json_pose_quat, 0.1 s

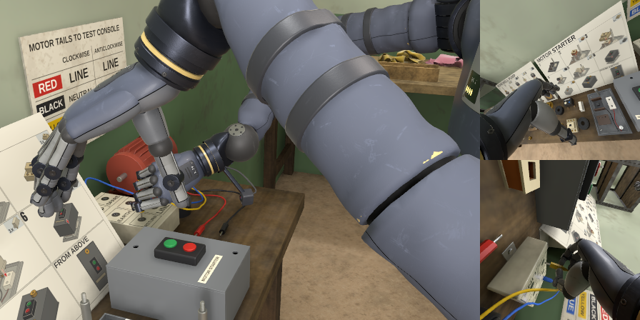R 665 -106 863, 86 -23 -45, 28 96 4, 0, tips 18 35 106, 18 57 108, 7 45 62, -10 43 56, -22 42 50. L 578 261 1067, 0 0 -100, -100 0 0, 96, tips 15 12 123, 21 -106 124, 4 -106 125, -13 -107 122, -28 -104 102. Base. Camera 451 658 1275, 3 -92 -39, -100 -3 1
{"right": {"position": [0.665, -0.106, 0.863], "rotation": [0.520, 0.131, 0.842, -0.057], "gripper": 0.000, "thumb": [0.018, 0.035, 0.106], "index": [0.018, 0.057, 0.108], "middle": [0.007, 0.045, 0.062], "ring": [-0.010, 0.043, 0.056], "little": [-0.022, 0.042, 0.050]}, "left": {"position": [0.578, 0.261, 1.067], "rotation": [0.000, 0.707, -0.707, 0.000], "gripper": 0.096, "thumb": [0.015, 0.012, 0.123], "index": [0.021, -0.106, 0.124], "middle": [0.004, -0.106, 0.125], "ring": [-0.013, -0.107, 0.122], "little": [-0.028, -0.104, 0.102]}, "base": [0.000, 0.000, 0.000]}

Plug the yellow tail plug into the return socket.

{"right": {"position": [0.666, -0.106, 0.858], "thumb": [0.019, 0.044, 0.102], "index": [0.021, 0.049, 0.104], "ring": [-0.010, 0.043, 0.055], "little": [-0.021, 0.042, 0.051]}}
